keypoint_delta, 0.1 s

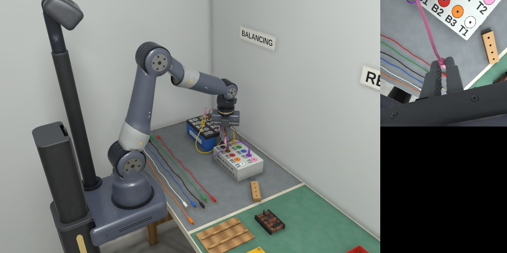R 116 747 1215, 0 100 4, 99 1 -16, 10. Base. Camera 966, -2 49 87, 100 4 0

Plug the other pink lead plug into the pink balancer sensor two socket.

R532500491520495537499495539 B500500500
